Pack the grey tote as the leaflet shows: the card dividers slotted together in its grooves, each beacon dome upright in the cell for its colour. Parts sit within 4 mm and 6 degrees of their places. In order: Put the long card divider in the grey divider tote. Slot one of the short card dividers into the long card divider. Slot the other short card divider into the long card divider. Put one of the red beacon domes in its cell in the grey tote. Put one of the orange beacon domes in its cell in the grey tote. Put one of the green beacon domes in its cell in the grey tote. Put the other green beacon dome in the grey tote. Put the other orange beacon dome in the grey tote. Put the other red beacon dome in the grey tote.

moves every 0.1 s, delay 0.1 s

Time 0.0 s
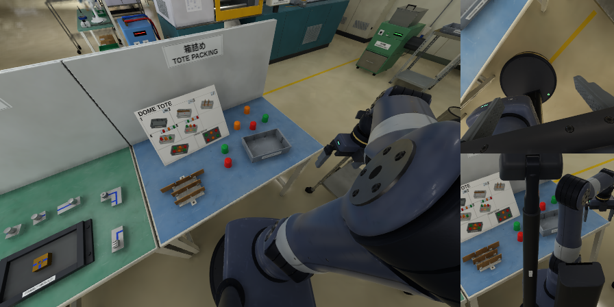C553 R588609319500600500600500497110e535525257

hold
B502497504
B507490514
B513480527
B520470541
B526462552
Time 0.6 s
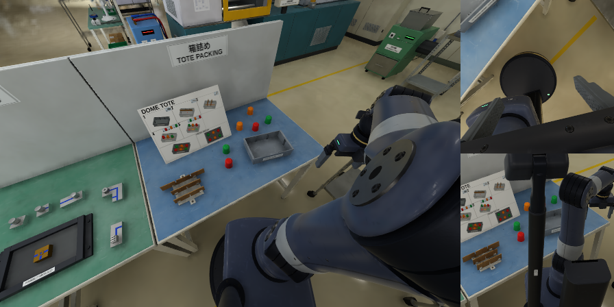C553 R588609319500600500600500497110e534525256

B531456562
B534452569
B537449573
B537449574
B537449573
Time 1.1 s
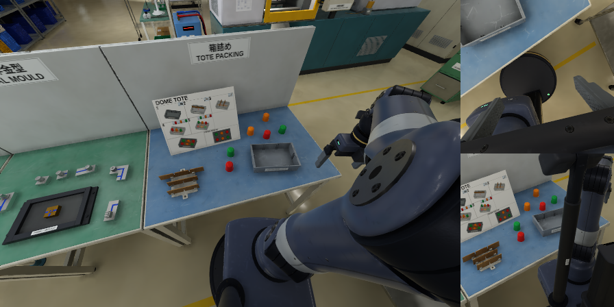C553 R588609319500600500600500497110e533525256

B535452569
B531457562
B525463552
B519471540
B513480528
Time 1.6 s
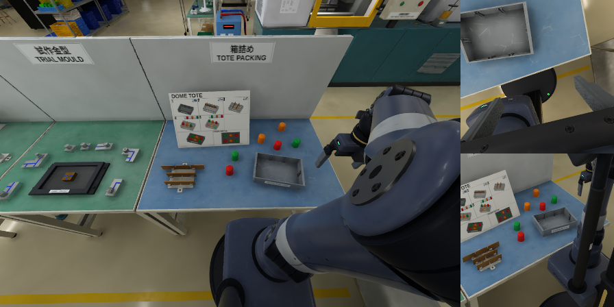C553 R588609318500600500600500497110e533525256

B506491513
hold
hold
hold
hold
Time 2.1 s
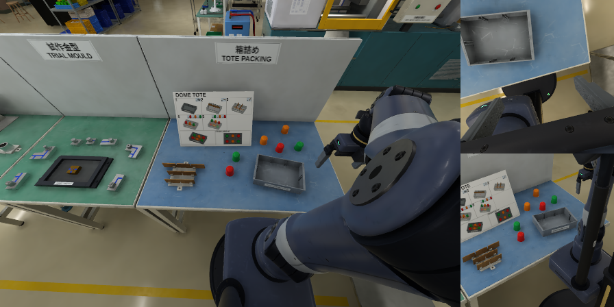C553 R588609319500600500600500497110e536525257

R491503502500498500460
R480506505500495500460
R468509508500492500460
R459512510500490501460
R453514511500488501460
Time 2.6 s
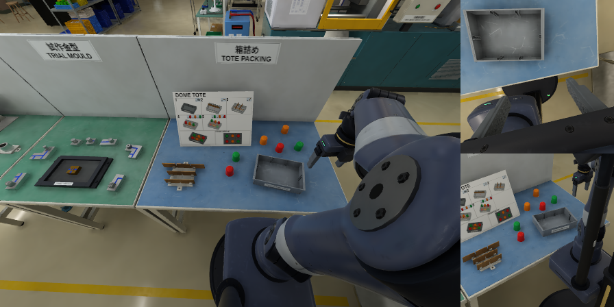C553 R578612321501600500600500505083e535525255

R451515512500486500460
R450516513501485500460
R450516513501485501463
R451516512500485501500
R451516512500485501500
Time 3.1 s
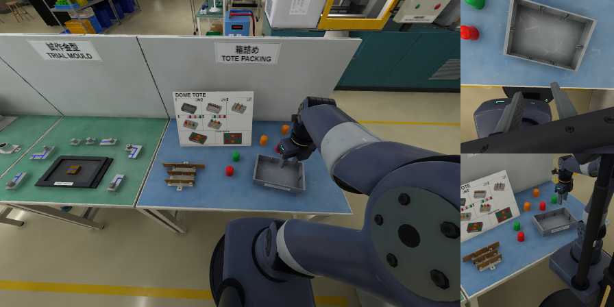C553 R551620328501600500595499531038e537525252

R450516513500484501500
R450516513500483501500
R450516513500483501500
R451516513500483501500
R452516514500484501500
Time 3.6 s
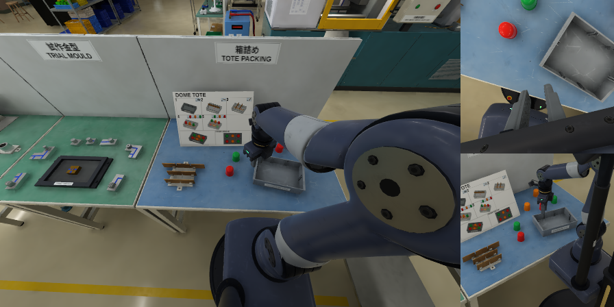C553 R524629335501600499581499559024e539524264

R451517513500483501500
R450516513500483502500
R451516513501483502500
R451516513501484501500
R450517514500484501500
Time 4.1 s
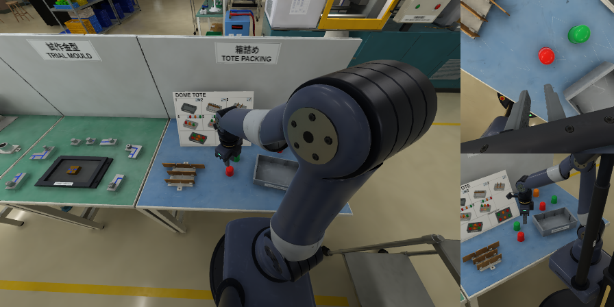C553 R497639342501600500559500581024e529527281

R451517514500484501500
R452516513500484501500
R451516513500484501500
R450517513500484501500
R451517513501485501500
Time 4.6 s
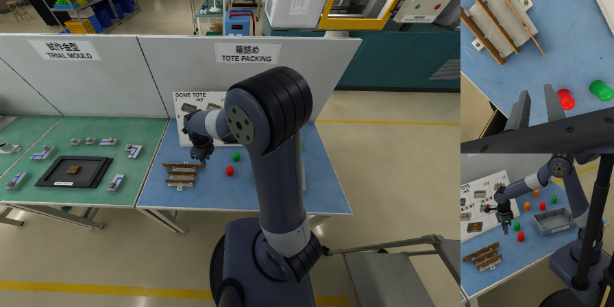C553 R470648349501600499532500595024e513535296

R452517513501486501500
R452518513500487501500
R454517512500488501500
R463515510500490500500
R473511507501493500500
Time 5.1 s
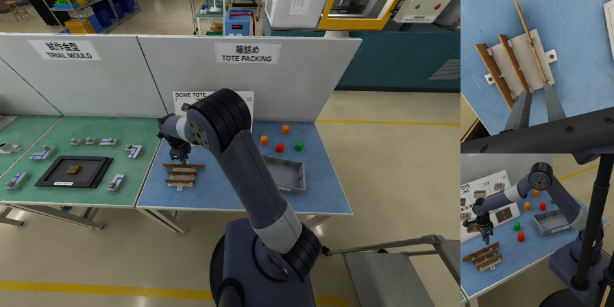C553 R444658356501600499508501600024e495549305

R486506504501497501500
R496501501500499501500
hold
hold
hold
hold
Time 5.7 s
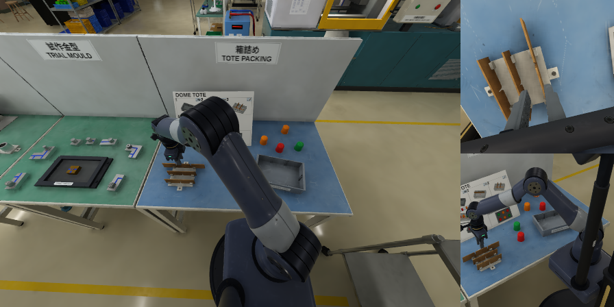C553 R439660358500600500503500600024e490555308

R502499499
hold
hold
R501499499
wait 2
R504503502
R506507503
R505512502
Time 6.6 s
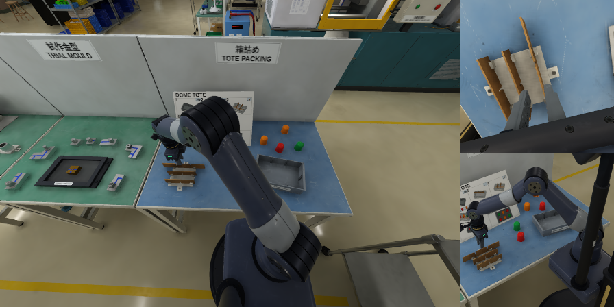C553 R439661358500600500503500600024e490555308

R502516501
R501518500
R501518500500500500489
R501515499
R500510500
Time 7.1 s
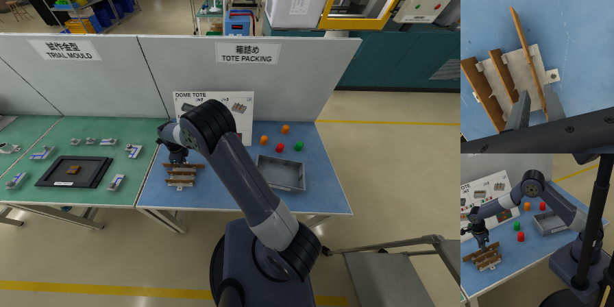C553 R440670358501600499503501600023e488559311

R501505499
hold
hold
R500499500501500501487
hold
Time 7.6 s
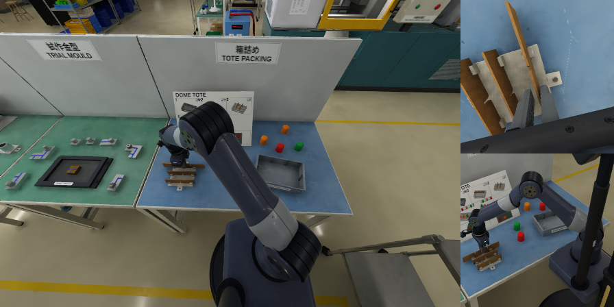C553 R440673358501600499503501600013e487560312

R501499499500500500500
hold
hold
hold
R501487498
R503475497
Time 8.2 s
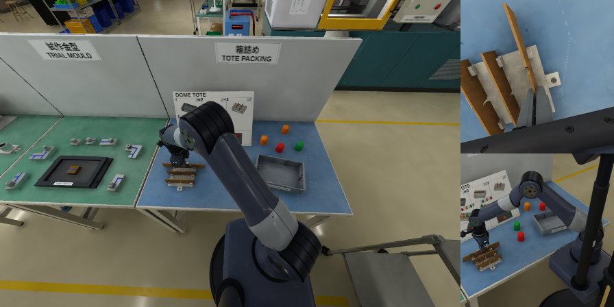C553 R440673359500600500503500600002e488560312

R513469497500501500500
R525471497
R538477496500502500500
R548484495499502500500
R553490495500503500500
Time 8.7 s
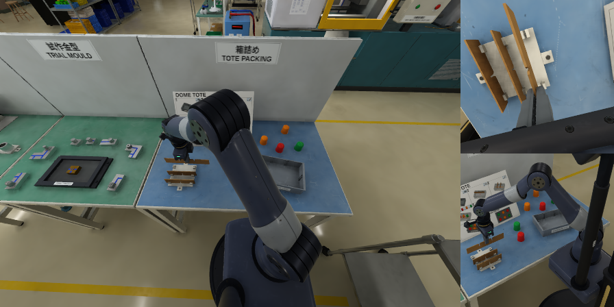C553 R450659358500600500505500600002e497549307

R554493495500503499500
R554494494500502499500
R554496495500503500500
R553497495500503500500
R554497494500503499500
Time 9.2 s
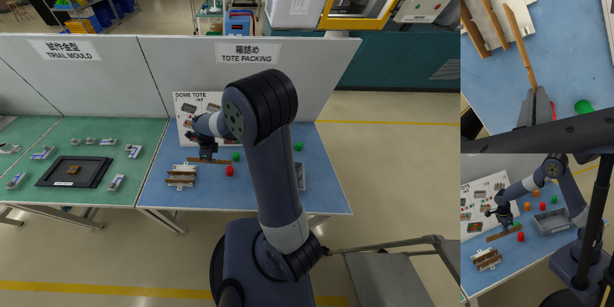C553 R479655355500600500510500599002e513538302

R554498494500503499500
R554499495500503499500
R554499495500503500500
R553499495500503500500
R554499495500503499500
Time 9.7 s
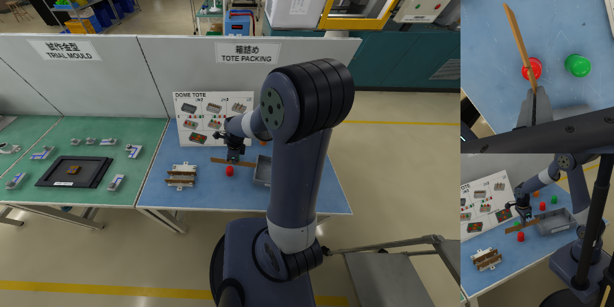C553 R508654352500600500516500599002e527533298

R553500495500502499500
R553500495500502499500
R554501495500503499500
R553501496
R551501496500502499500
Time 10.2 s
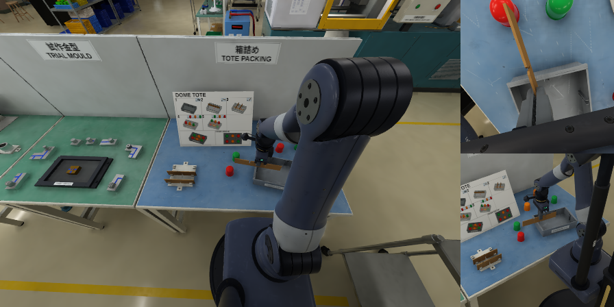C553 R537655349500600500521500598002e538531295

R542502496500502499500
R530503497
R516502499
R505501500
R501500500
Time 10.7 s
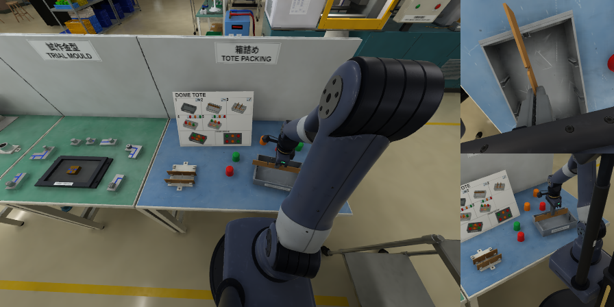C553 R556656347500600499523500597002e545531295

hold
hold
hold
R500500501
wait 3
R512501498500501499500
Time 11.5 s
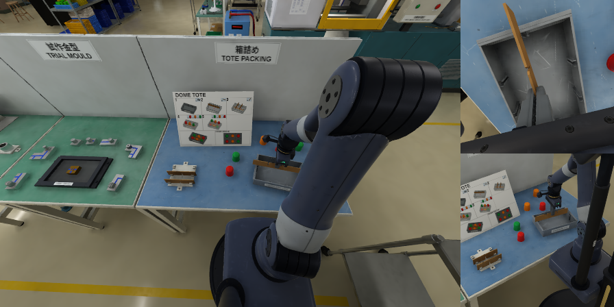C553 R556656348501600500523500597002e545531295

R522502497500501498500
R519504498
R509506499500500498500
R502508499
R500508499
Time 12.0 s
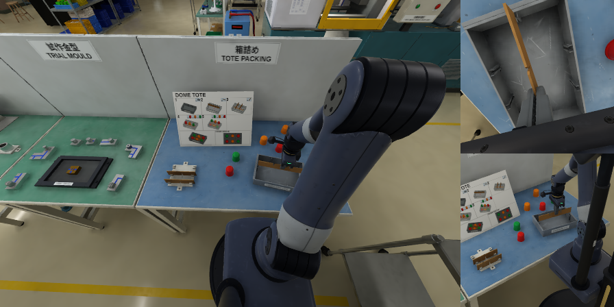C553 R563658347503600499524500597002e548532297

R499505500
R497503500
R498503500500500501500
R500505499500500502500
R501509499501500503500
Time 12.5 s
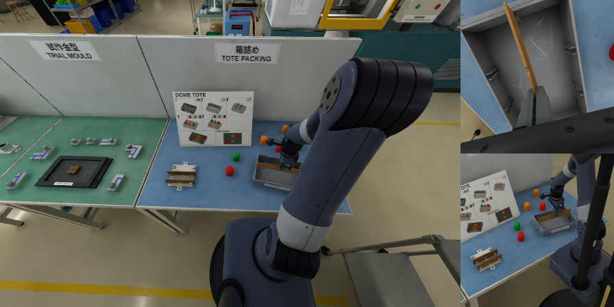C553 R562661347503600499524500597002e548533299

R501512499
R501516499
R500520500500500501500
R500518500
R501514500
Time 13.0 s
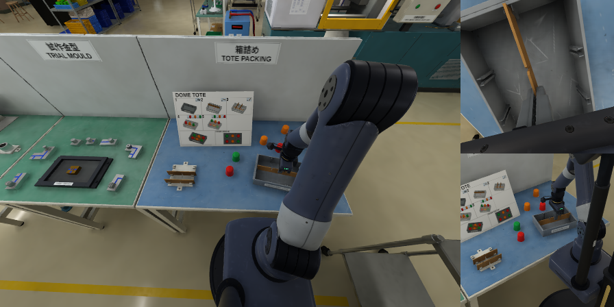C553 R562669347500600500524500597002e551537306

R500508499
hold
hold
hold
R500500500500500500512
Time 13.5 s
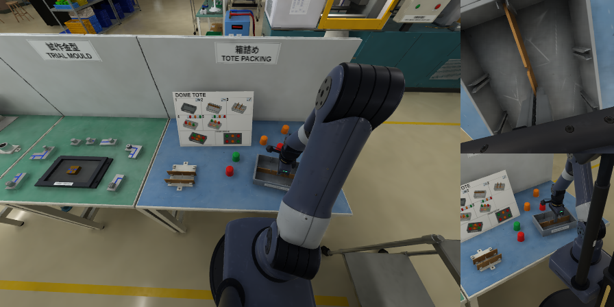C553 R562673347500600500524500597002e552539309

hold
hold
hold
R501494499
R500483499
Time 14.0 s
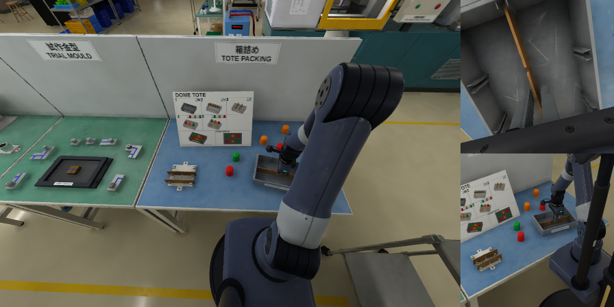C553 R562673347500600500524500597014e552539309

R499474499
R496469499
R486470499500499500510
R471475500
R458483499499498500500
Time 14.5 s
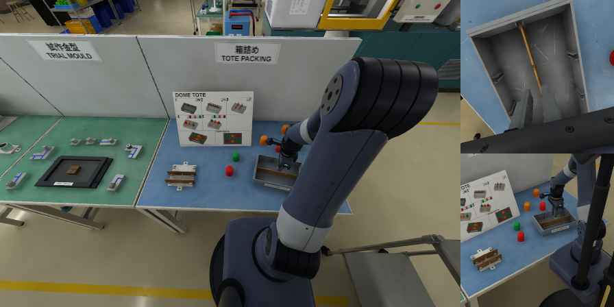C553 R558658347500600500523500597021e548532298

R451489499499497500500
R449493499500497501500
R449496499500498501500
R448497499500498501500
R448498500500497501500
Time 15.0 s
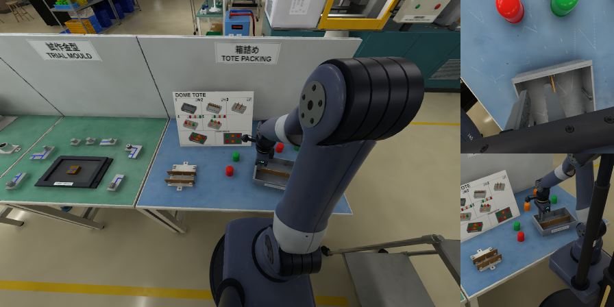C553 R531654347500600500519500598024e537530292

R448499500500497501500
R448499500500497501500
R448499500500497501500
R447500500500497501500
R447501500500497500500
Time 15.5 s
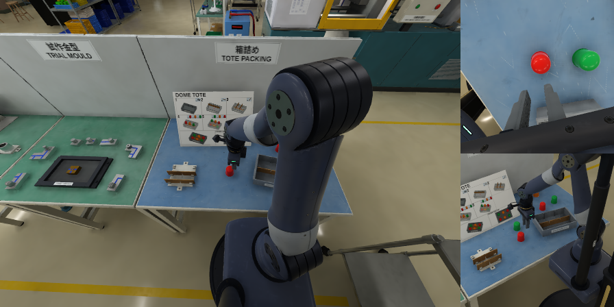C553 R503653347500600500513500599024e526531294

R448502500500498500500
R448502500500498501500
R448502500500497501500
R448503500500497501500
R448503500500497501500
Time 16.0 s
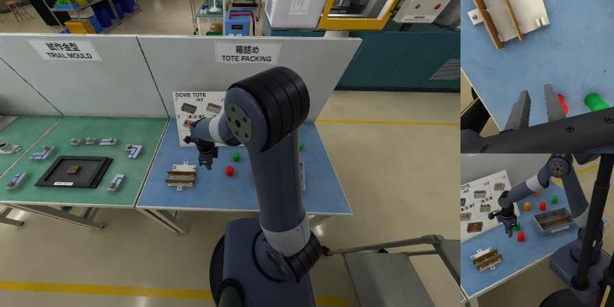C553 R474654347501600500508500600024e513536297

R449504500
R450506499500498501500
R458509499500498501500
R471511499500498501500
R483509500
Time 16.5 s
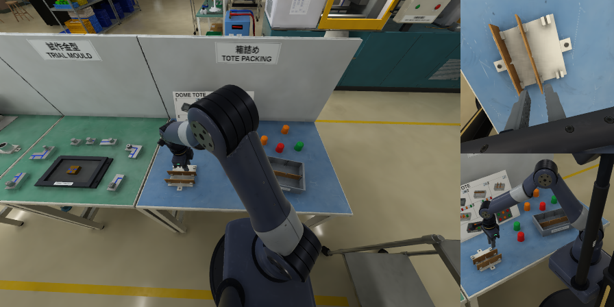C553 R448658347501600500504500600024e498545301

hold
R499500500
R501499500500500500500
hold
hold
hold
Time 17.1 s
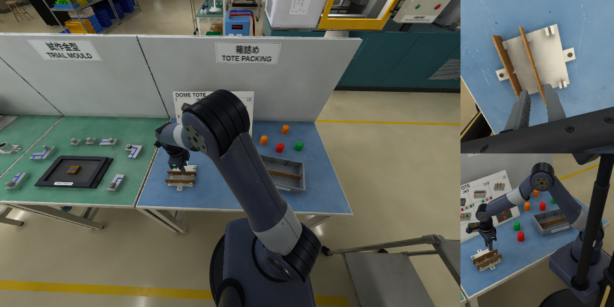C553 R445660347500600500504500600024e494548302

hold
R501499499
hold
R501499499
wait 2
R501508499
R500518499
R500523499
R501523500500500500489
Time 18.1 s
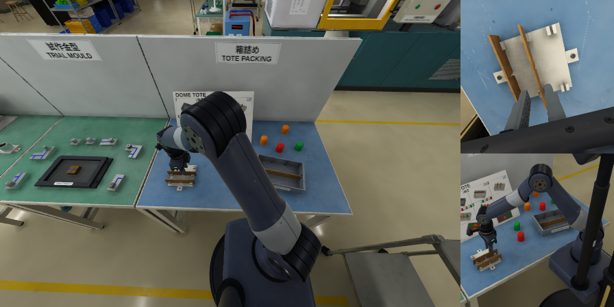C553 R445665347501600500504500600024e493549303

R501519500
R501513499
R501506499
hold
hold
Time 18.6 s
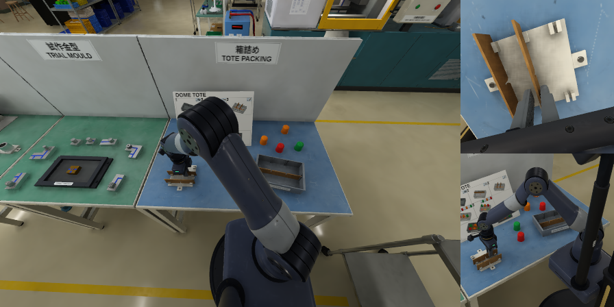C553 R445673347501600500504500600013e490554306

R501499499500500500487
hold
hold
R501499498
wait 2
R501486498
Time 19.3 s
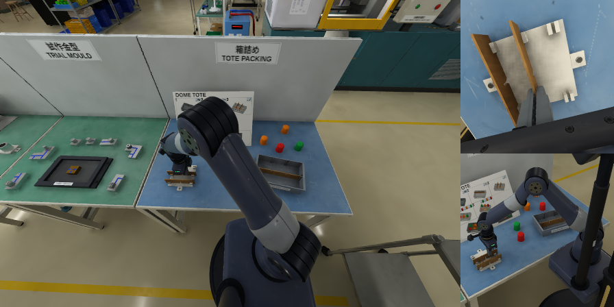C553 R445673347501600500504500600002e490554306

R503474497500502500500
R514468497500507501500
R527470498500512500500
R540477498500516500500
R549484496500519500500
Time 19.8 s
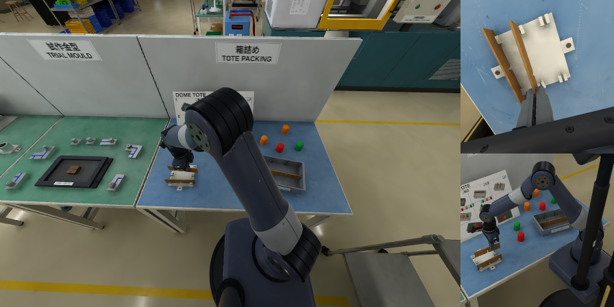C553 R451661347500600500513500599002e497546302

R551489496500519500500
R550492497500519499500
R548495497499519499500
R546496497500519500500
R545497497500519500500
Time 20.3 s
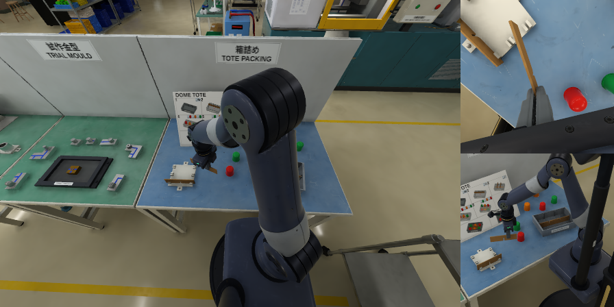C553 R477655345500600500548500588002e513536297

R545497497500519499500
R545498497500519499500
R545498497500519500500
R543499497500518500500
R543499497500518499500
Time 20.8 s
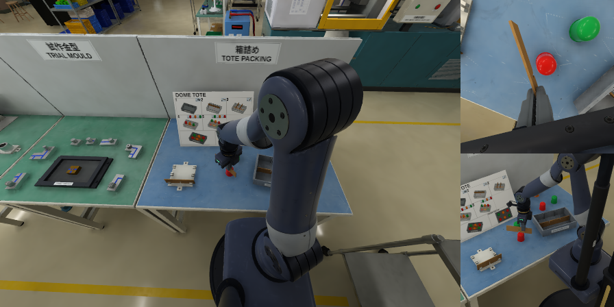C553 R501654344499600500576501565002e525531292

R543499497500519499500
R543499497500519499500
R545500497500519499500
R545500497500519500500
R546500497500519500500
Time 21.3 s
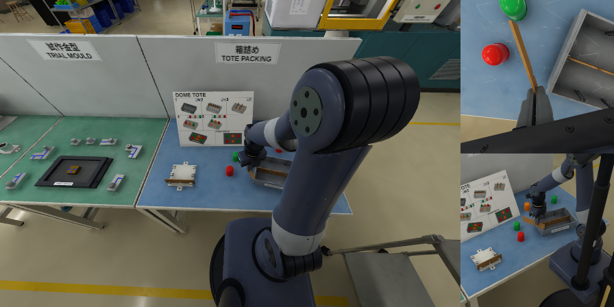C553 R525654342500600500594500535002e534529289

R546500497500519499500
R548500497500519499500
R550500497500519499500
R552501497500518499500
R551501498500517499500
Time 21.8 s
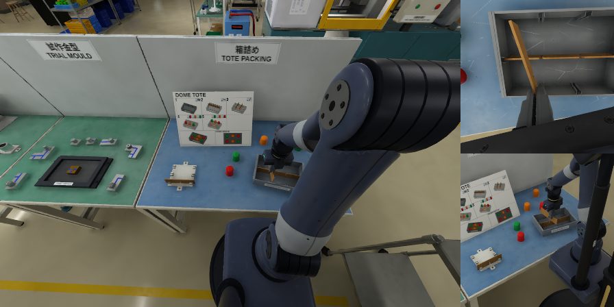C553 R551654340499600500600501499002e543528288

R544502498500514499500
R532503499500510499500
R517502500500505499500
R506501500
hold
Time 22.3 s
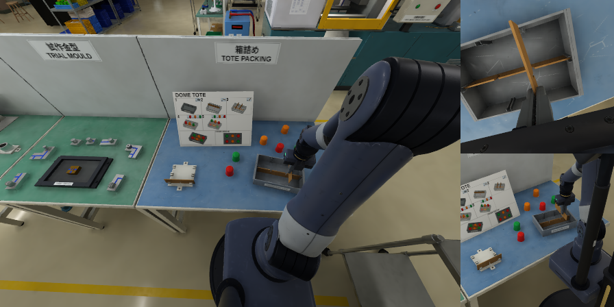C553 R570655339500600500597500476002e550530290

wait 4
R499500500
hold
hold
hold
R498505499497501501500
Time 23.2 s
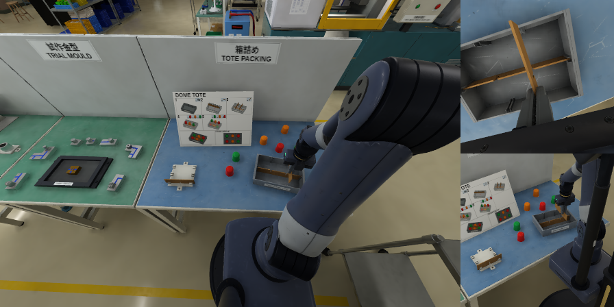C553 R570655339500600500597500477002e550530290

R497511498495501502500
R498511499496500501500
R499508499
R500505501
R501503503501500500500
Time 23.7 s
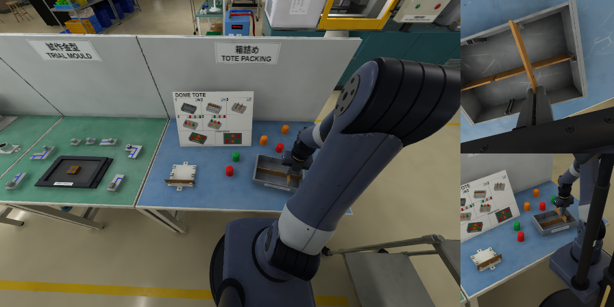C553 R569660339499600494597500476002e552532295

R501504502502500500500
R500506500503500499500
R500509498504500499500
R500512498503500499500
R500517498502500500500
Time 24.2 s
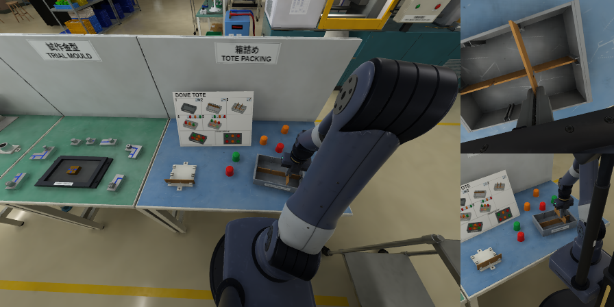C553 R569663339500600498597500476002e553533297

R500520499
R500519500
R500515500
R500508499
R501502499
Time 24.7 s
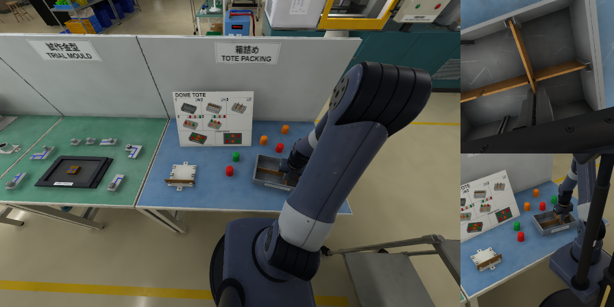C553 R569673339499600500597501476002e556537305

hold
hold
R500501499500500499512
hold
R500501500500500500500
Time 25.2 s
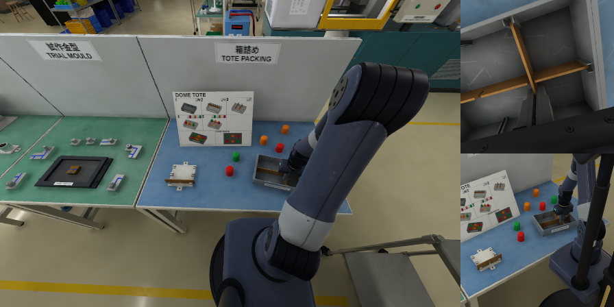C553 R569673339500600500597500476002e556537305

hold
R501492500
R500481499
R499468499500502500500
R497456499500505500500
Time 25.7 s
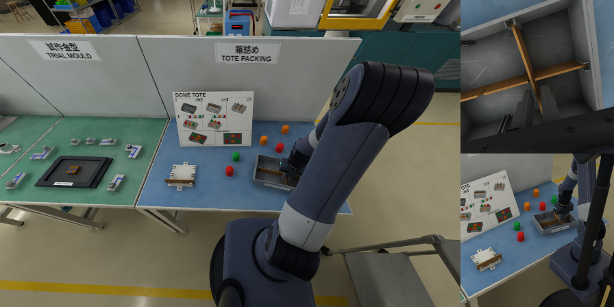C553 R569669339500600500597500476014e555535302

R489450499500507500510
R478452499500510500500
R466459499500512500500
R457469498499513500500
R451477498499513501500
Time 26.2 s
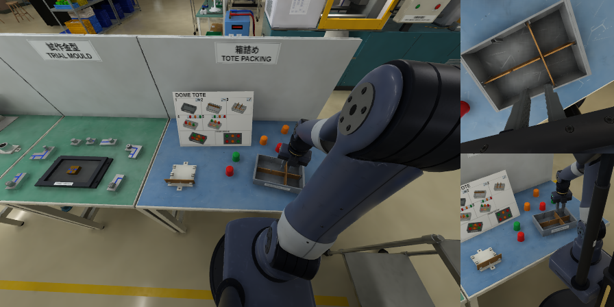C553 R560645339500600501592500461024e544527280

R448484499500514501500
R445488499500515501500
R444491498500515501500
R445494498500514501500
R444497499500515501500
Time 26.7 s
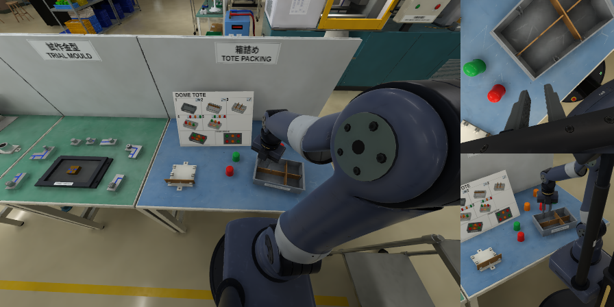C553 R532636338501600500579500438024e538525271

R443499498499516501500
R445500498499515501500
R445501499500515501500
R444502499500516501500
R443504498500516501500
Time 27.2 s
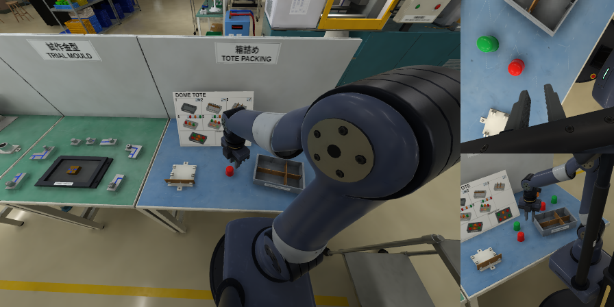C553 R502635338501600500559499419024e532526276

R445505498500515501500
R444507498500515501500
R445508499500515501500
R444510499500515501500
R445512499500514501500
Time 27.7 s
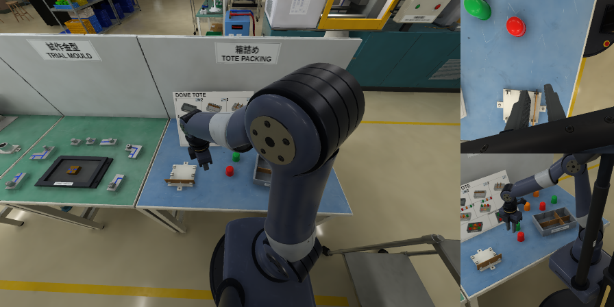C553 R471638337501600500533500406024e518530285

R446515498500514501500
R448519498500513501500
R452525498500513501500
R459531499500512501500
R470532499500509501500
